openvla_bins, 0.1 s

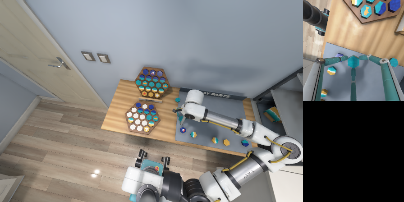R 217 129 826, 1 48 88, 38 -81 44, 43, tips 0 -27 199, 24 14 200, -25 14 199. Base. Camera 879, -1 -47 -88

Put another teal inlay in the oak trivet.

106 125 130 128 125 124 41 128 128 128 128 128 128 128 128 128 128 128 128
